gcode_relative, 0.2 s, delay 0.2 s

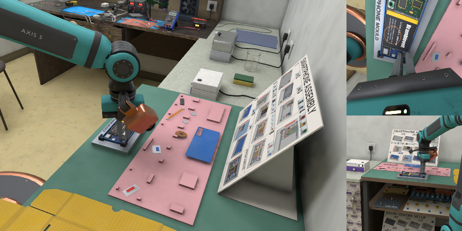R 461 236 41, 0 0 -100, 86 51 0, 9. Camera 749 -311 523, -21 81 -55, 95 31 9

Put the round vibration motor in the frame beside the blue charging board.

G91 G1 X1.0 Y0.4 Z-2.2 A0.0 B0.0 C0.3 S8.2
